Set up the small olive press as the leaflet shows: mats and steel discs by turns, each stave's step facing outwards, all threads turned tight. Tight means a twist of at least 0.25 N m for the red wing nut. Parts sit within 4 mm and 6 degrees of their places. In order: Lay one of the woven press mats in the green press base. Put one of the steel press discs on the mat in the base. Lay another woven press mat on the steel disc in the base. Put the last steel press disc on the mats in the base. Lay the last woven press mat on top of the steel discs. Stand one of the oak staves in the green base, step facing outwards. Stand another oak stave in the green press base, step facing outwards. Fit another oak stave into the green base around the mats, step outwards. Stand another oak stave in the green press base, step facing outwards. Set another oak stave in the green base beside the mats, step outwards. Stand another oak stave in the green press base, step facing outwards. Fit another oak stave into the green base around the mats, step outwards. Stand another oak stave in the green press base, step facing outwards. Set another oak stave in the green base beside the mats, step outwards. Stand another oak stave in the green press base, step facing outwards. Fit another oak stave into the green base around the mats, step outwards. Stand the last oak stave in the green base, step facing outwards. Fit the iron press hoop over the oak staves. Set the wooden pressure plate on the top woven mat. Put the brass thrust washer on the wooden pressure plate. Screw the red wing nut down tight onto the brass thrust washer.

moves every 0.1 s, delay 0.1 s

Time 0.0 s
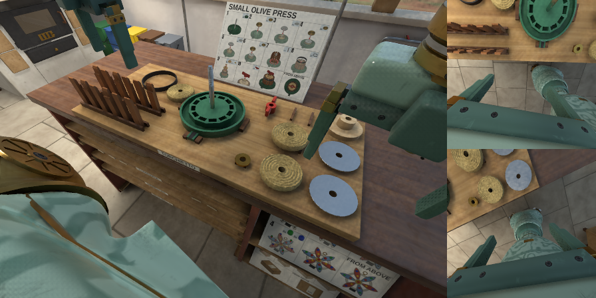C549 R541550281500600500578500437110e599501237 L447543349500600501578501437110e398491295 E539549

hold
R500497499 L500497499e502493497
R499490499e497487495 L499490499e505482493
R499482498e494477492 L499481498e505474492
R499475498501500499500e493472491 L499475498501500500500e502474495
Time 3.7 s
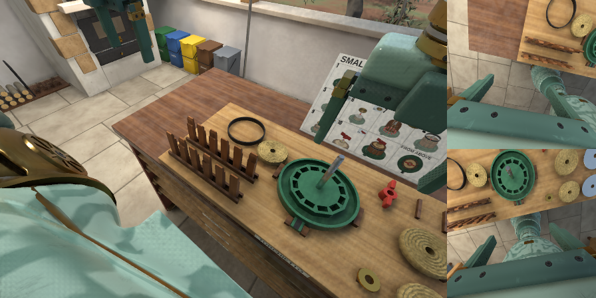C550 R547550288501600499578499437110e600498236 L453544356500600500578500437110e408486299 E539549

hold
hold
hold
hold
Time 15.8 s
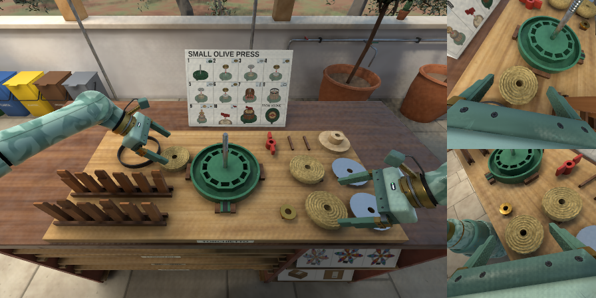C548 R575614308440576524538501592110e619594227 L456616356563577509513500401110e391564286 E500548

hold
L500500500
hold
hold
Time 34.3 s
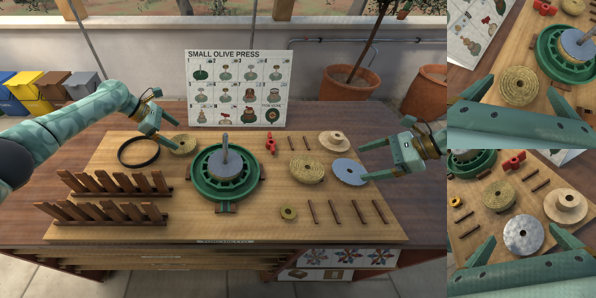C548 R607618342440576525539500592110e626578257 L461617372563577509513500401110e408564298 E500548

L500515499
L500520500
L500520500
L500518500
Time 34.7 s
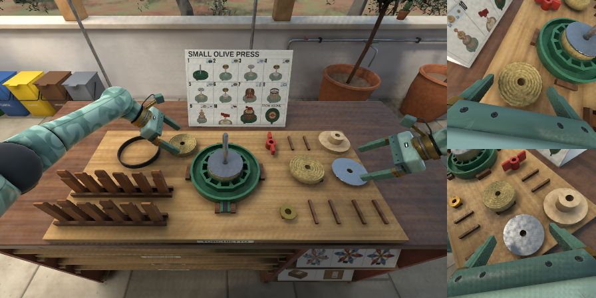C548 R607618342440576525539500592110e626578257 L461624372563577509513500401110e410566298 E500548

L501515499
L505509500
L509504501
L507502501
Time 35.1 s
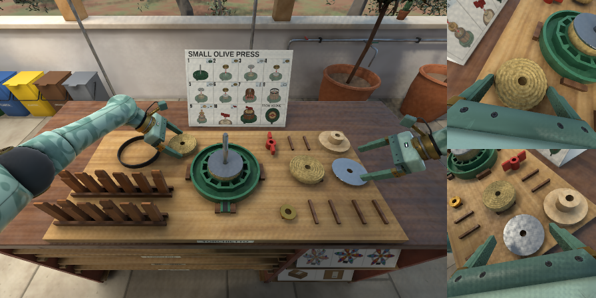C548 R607618342441577525539500592110e626578257 L463629373563577509513500401110e414569298 E500548

L504501500
L501501500
hold
hold
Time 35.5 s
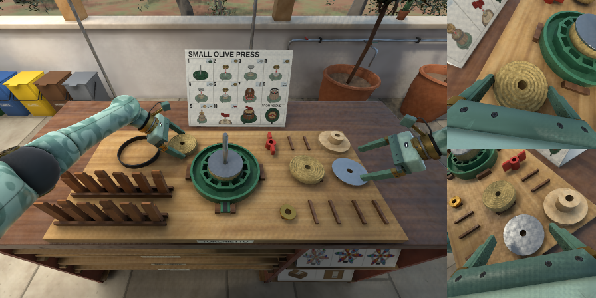C548 R607618342440576525539500592110e626578257 L464630373563577509513500401110e415570299 E500548

L500499499500500500460
L500499499500500500460
L500499500500500500490
L500499500500500500490
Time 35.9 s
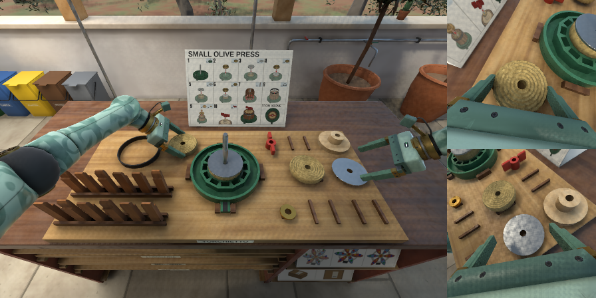C548 R607618342440576525539500592110e626578257 L464630373563577509513500401103e415570299 E500548

L500499500500500500490
hold
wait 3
L501494499
L502487497
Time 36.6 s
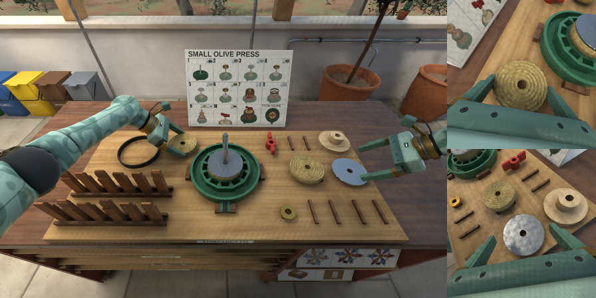C548 R607618342440576525539500592110e626578257 L464630373563577509513500401103e416570299 E500548

L508477493500499500500
L515468489500498500500e477485496
L521459484500495500500e473479495
L525452481499492500500e474475494
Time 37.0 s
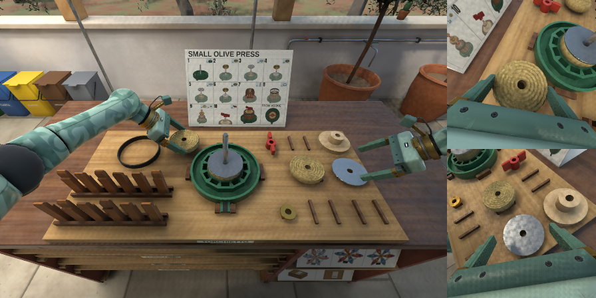C548 R607618342440576525539500592110e626578257 L468621371563577510515501401103e409566298 E500548

L527448479499490499500e479473495
L527448479500489499500e485471498
L526448479500489499500
L526450478499490500500
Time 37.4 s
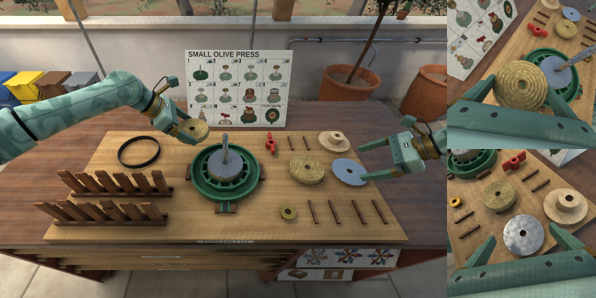C548 R607618342440576525539500592110e626578257 L477604364561577518527501404103e400555296 E500548

L529457475499490500500
L533467473500491500500
L535480472500493499500
L533491474499496499500
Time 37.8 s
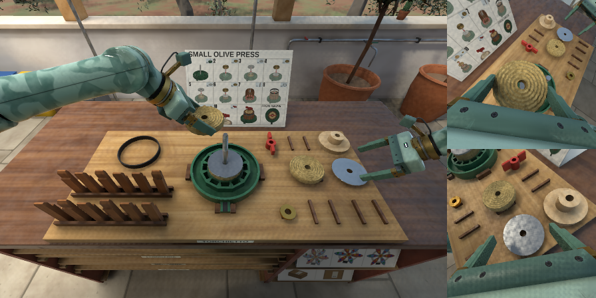C548 R607618342440576525539500592110e626578257 L491583353557577529544501410103e399543297 E500548

L526498480499498500500
L519501486
L511503491
L505504496
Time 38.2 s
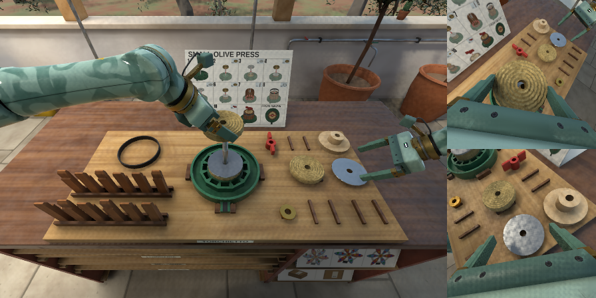C548 R607618342440576525539500592110e626578257 L503581344556577531547501412103e405540300 E500548

L501503498
L500502499
hold
hold
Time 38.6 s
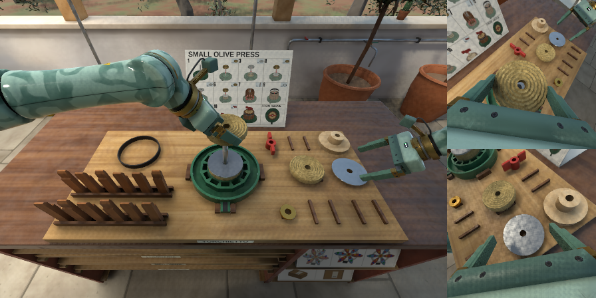C548 R607618342440576525539500592110e626578257 L504583343556577530547500412103e405541301 E500548

hold
L499503501501500499500
R499501499 L498507502
R496506500 L498510501
R494513501 L499513500
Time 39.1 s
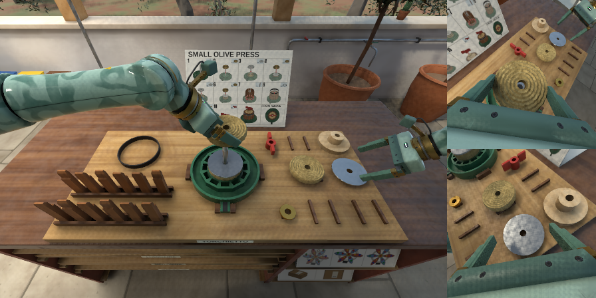C548 R607619342440576525539500592110e626578257 L504585344557576531547501412103e405543301 E500548

R493518502500499501500 L500521499
R494519502 L500529500
R495517502500500500500 L500537500
R496514501 L500542500e502523498
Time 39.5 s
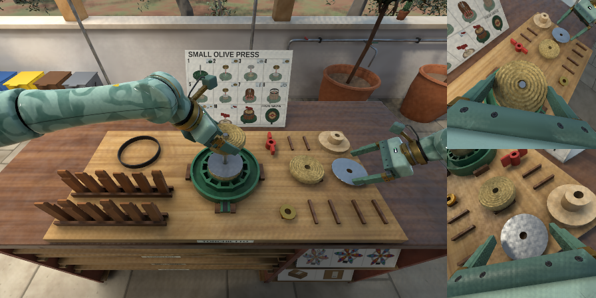C548 R604625343439576524538501593110e623582259 L504594344556577531547501412103e405548300 E500548

R497509501 L500544500e502523497
R499504501 L500540500e503522497
L500527500e502516497
L500514500e501508498
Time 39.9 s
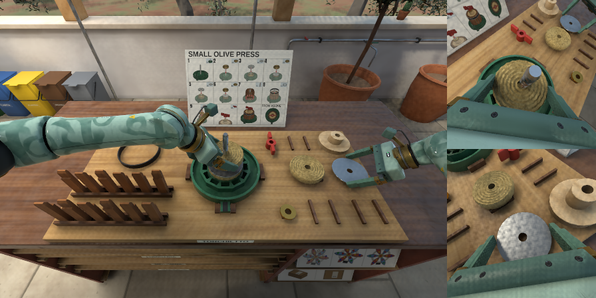C548 R603629343440576524538501592110e622584259 L504611344557576531547501412103e407558299 E500548

L500505500e500502499
hold
hold
R500500500500500500460 L500500500500500500510
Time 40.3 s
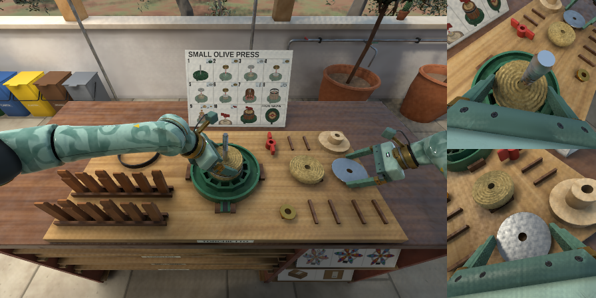C548 R603630343440576524538501592110e622584259 L504615344557576531547501412103e407560299 E500548

R500500500500500500460
R500499500500500500460
R500499500500500500490
R500499500500500500490
R500499499500500500490
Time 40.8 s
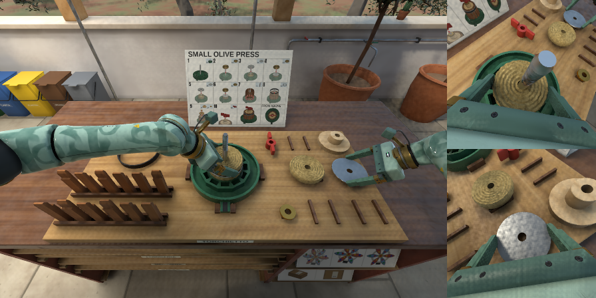C548 R603630343440576524538501592101e622584259 L504615344557576531547501412110e407560299 E500548

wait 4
R498494500 L494493496
R493487500 L489486493
R481478500 L484483492499501501500
R468472499 L480485490498503504460
